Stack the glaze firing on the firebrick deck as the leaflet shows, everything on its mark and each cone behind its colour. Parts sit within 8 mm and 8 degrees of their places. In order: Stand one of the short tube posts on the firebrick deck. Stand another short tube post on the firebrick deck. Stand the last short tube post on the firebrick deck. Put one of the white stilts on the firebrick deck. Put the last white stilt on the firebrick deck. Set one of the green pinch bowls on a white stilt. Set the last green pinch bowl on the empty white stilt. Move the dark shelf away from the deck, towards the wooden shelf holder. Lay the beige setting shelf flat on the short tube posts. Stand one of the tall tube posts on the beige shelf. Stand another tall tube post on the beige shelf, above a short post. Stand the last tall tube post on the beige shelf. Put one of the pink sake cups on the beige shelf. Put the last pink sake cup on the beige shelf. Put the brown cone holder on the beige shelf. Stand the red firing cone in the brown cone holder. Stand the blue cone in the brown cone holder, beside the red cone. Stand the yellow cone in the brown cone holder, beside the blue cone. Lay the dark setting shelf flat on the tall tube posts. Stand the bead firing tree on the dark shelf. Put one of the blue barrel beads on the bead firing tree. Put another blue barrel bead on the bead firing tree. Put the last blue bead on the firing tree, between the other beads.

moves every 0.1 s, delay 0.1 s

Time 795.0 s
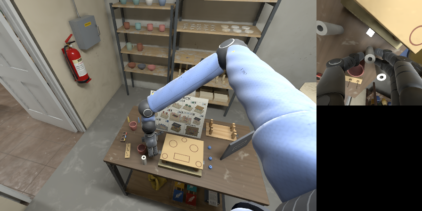C543 R487707368500600500532500405025t500476676i515523678m485523678e571558386

Rt500505500i500495500m500495500
Rt500499500i500495500m500495500
Rt500504499i500497499m500497499
Rt500512495i500493497m500493497
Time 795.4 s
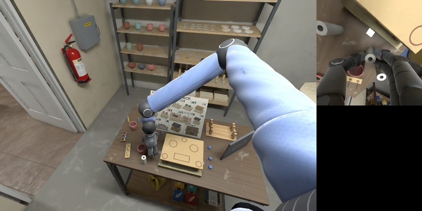C543 R487707368500600500532500405017t500479677i515519679m485519679e571558386

Rt500520492i500489495m500489495
Rt500520491i500487494m500487494
Ri500485494m500486495
hold
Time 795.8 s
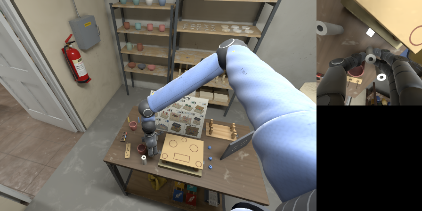C543 R487707368500600500532500405014t500481676i515518678m485517678e571558386

Rt500518493
hold
hold
R499492499
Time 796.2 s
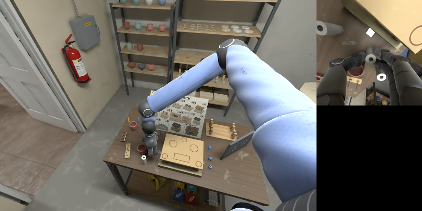C543 R487707368500600500532500405014t500482676i515518678m485517678e571558386

R500484498e505487501
R502474496
R505465494499500500500
R511458489
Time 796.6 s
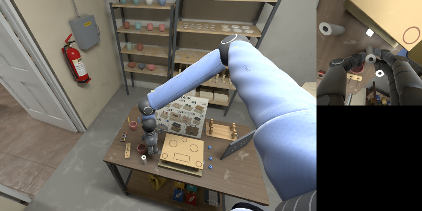C543 R488700367500600500532500405013t500482676i515518678m485517678e572552386

R517455484499500500500e525470494
R523456481498500500500e529467492
R527461480498500499500e532472491
R530471480498500499500
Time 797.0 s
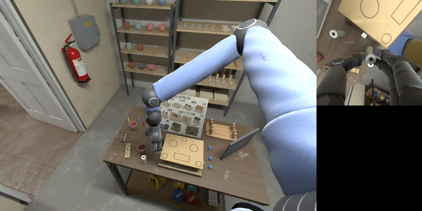C543 R495683361499600499532499405013t500482676i515518678m485517678e582539384

R529484481
R520499487
R509509493499500499500
R502508497
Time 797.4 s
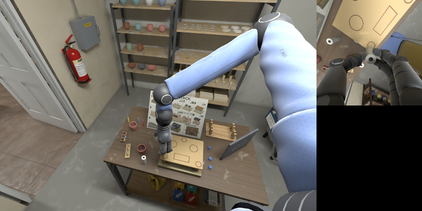C543 R506676354499600497532498405013t500482676i515518678m485517678e594536380

R499502499
hold
hold
hold
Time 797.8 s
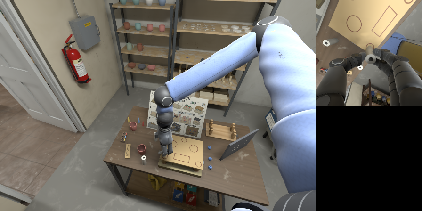C543 R507679353500600496532496405013t500482676i515518678m485517678e594538380

hold
R500500499
R501502498
R502503498
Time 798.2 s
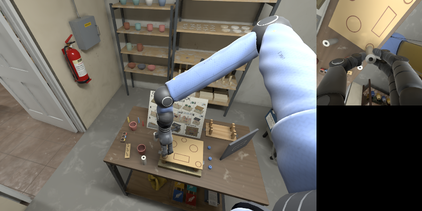C543 R507679353500600496532496405013t500482676i515518678m485517678e594538380

R502503498
R501504498
R500504498501500500500
R499502499
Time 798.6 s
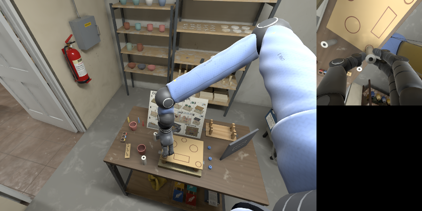C543 R508681353500600496532496405013t500482676i515518678m485517678e595540380

R499501499
R499501499
R499501498
R499498499
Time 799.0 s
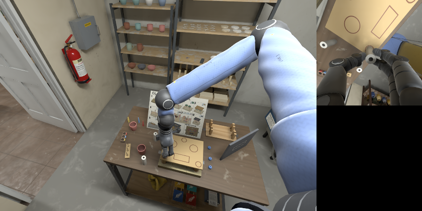C543 R508683353500600497532497405013t500482676i515518678m485517678e595541381

hold
hold
R499499498
hold
hold
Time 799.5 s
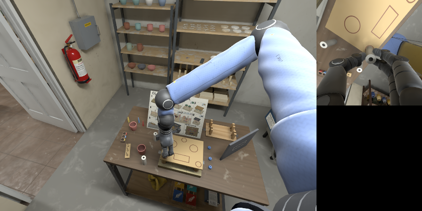C543 R508682353500600497532497405013t500482676i515518678m485517678e594541381

Rt500516493i500486495m500487495
Rt500507497i500494498m500494498
Rt500499500i500501500m500501500
Rt500498500i500502500m500502500
Rt500498500i500503500m500503500
Rt500497500i500504500m500504500
Rt500494500i500506500m500506500
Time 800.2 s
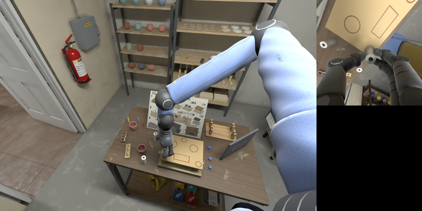C543 R508682353500600497532497405018t500479676i515520678m485520678e594541381

hold
Ri500503500
hold
hold
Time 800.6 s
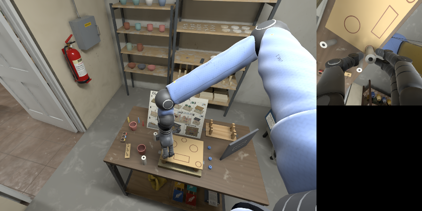C543 R508682353500600497532497405030t500473676i515526678m485525678e594541381

hold
R500488499t500497500i500503500m500503500
R499478501500501500500
R496474511500503500500
R492478523500505499500
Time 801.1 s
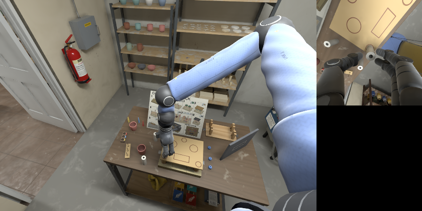C543 R508677354500600497531497405035t500471676i515528678m485528678e596538380

R488491536501507499500e497492500
R485505544501510499500e492502503
R484516547501511500500e488511505
R484521546501511500500e488516506
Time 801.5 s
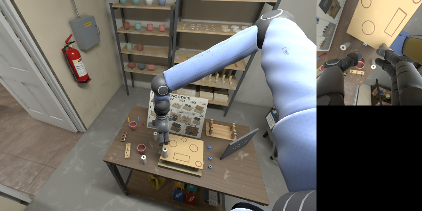C543 R503674371501600498519497402036t500470676i515529678m485528678e594534380

R485525544502510500500e483520507
R485526542502510500500e482521507
R487526535502509500500
R489526529502508501500
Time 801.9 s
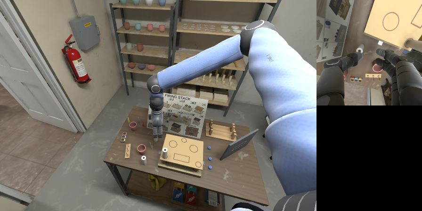C543 R496687390501600498504498400036t500470676i515529678m485528678e586542383

R493523519502505501500
R496519510502503500500
R498510503
hold
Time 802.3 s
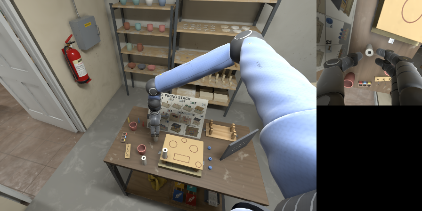C543 R494696398501600499497499400036t500470676i515529678m485528678e581550384

hold
hold
R499507498
R498516498500499501500
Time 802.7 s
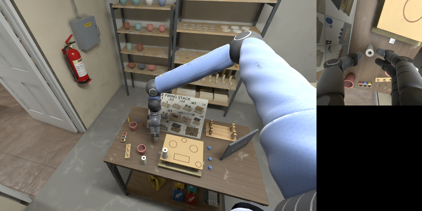C543 R494697398500600500497500400036t500470676i515529678m485528678e581551384

R499521498
R499520499e495513501
R499516499
R499510498
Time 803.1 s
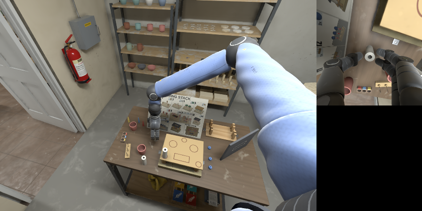C543 R494705398500600500498500400036t500470676i515529678m485528678e579555385

hold
hold
R500499499
hold
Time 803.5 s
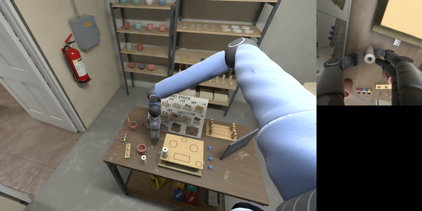C543 R494707398500600500498500400036t500470676i515529678m485528678e579556385

R499499499
hold
Rt500504500i500495500m500495500
hold
Rt500504500i500495500m500495500
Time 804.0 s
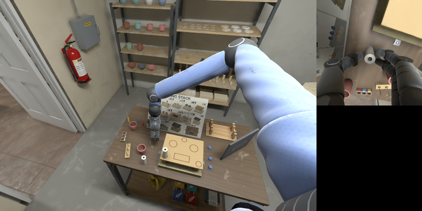C543 R494707398499600500498500400032t500472676i515527678m485526678e579557385

Rt500504500i500495500m500495500
Rt500504500i500495500m500495500
Rt500504500i500495500m500495500
Rt500504500i500495500m500495500
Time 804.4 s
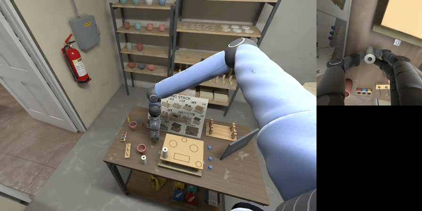C543 R494707398499600500498500400021t500477676i515521678m485520678e579557385

Rt500499500i500495500m500495500
Rt500499500i500500499m500495500
Rt500504499i500497499m500498499
Rt500513496i500493497m500494497
